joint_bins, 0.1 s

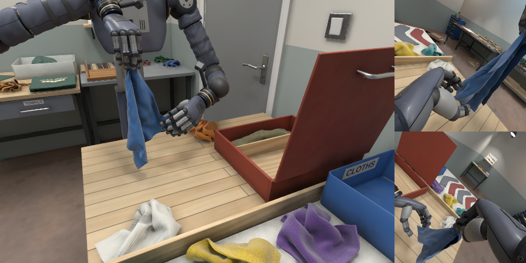R joints 71 38 -64 131 43 -92 64, 482 -73 1160, 16 5 -99, 95 26 17, 0, tips 13 45 122, 22 47 124, 3 54 126, -13 46 122, -28 49 109. L joints 17 22 -27 94 82 -53 14, 488 1 979, -33 -83 -46, -93 37 0, 42, tips 15 -18 124, 21 -75 125, 4 -76 125, -13 -77 122, -28 -79 110. Torso joints 809. Base. Camera 1165 -195 1304, -81 37 -46, 41 91 1

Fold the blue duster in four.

128 128 128 128 128 128 128 0 128 128 128 128 128 128 128 128 128 128 128 128 128 128 128 128 126 127 126 128 129 126 93 128 127 128 128 130 128 128 130 128 128 129 128 128 129 128 128 128 128 128
